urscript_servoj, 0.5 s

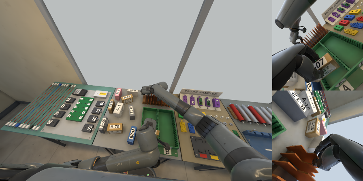R joints 44 25 -50 69 62 -39 -62, 695 -35 110, 50 -3 -86, 6 100 0, 12, tips 17 33 123, 25 61 125, 6 62 125, -13 40 67. L joints 5 16 -70 122 -21 -90 58, 339 -64 164, -2 0 -100, -98 22 1, 25, tips 17 -26 123, 25 -68 124, 6 -67 124, -14 -43 56. Torso joints 788. Base. Camera 130 6 743, 68 6 -73, 9 -100 0
servoj([0.7688, 0.4299, -0.8660, 1.2034, 1.0859, -0.6882, -1.0877]) # right
rq_move(223) # right
set_thumb([0.017, 0.033, 0.123]) # right
set_index([0.025, 0.061, 0.125]) # right
set_middle([0.006, 0.062, 0.125]) # right
set_ring([-0.013, 0.040, 0.067]) # right
servoj([0.0917, 0.2753, -1.2272, 2.1375, -0.3666, -1.5742, 1.0105]) # left
rq_move(189) # left
set_thumb([0.017, -0.026, 0.123]) # left
set_index([0.025, -0.068, 0.124]) # left
set_middle([0.006, -0.067, 0.124]) # left
set_ring([-0.014, -0.043, 0.056]) # left
set_torso([0.788])
set_base([0.000, 0.000, 0.0000])

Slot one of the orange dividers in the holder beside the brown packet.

servoj([0.7674, 0.4315, -0.8654, 1.2060, 1.0862, -0.6879, -1.0880]) # right
set_thumb([0.017, 0.032, 0.124]) # right
set_index([0.024, 0.061, 0.125]) # right
set_middle([0.006, 0.061, 0.125]) # right
servoj([0.0305, 0.2315, -1.2799, 2.0102, -0.5017, -1.5605, 1.1812]) # left
rq_move(228) # left
set_thumb([0.019, -0.038, 0.120]) # left
set_index([0.025, -0.062, 0.122]) # left
set_middle([0.006, -0.062, 0.122]) # left
set_base([0.000, 0.000, 0.0001])
